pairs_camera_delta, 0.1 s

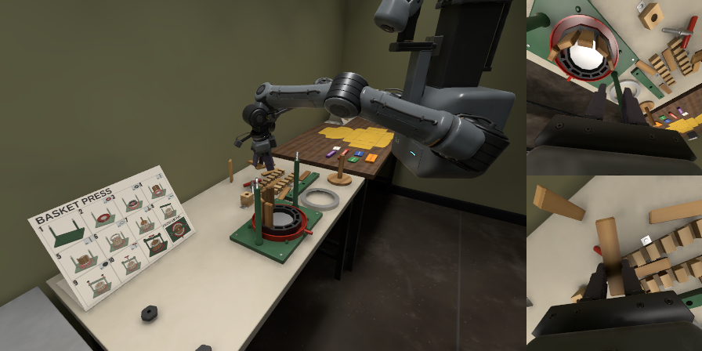R -27 -63 1354, -20 84 50, 80 -15 58, 29. L 26 -43 1019, 27 77 58, -1 -60 80, 30. Base. Camera 664, -2 -90 -44

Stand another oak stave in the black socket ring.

R: position x=+13 y=-9 z=-34 rotation rx=-1.7 ry=-9.0 rz=-2.0 grip=-27 | L: position x=-2 y=-21 z=-14 rotation rx=+5.2 ry=+7.8 rz=+0.9 | base forward=+0 left=+0 turn_left=+0.0
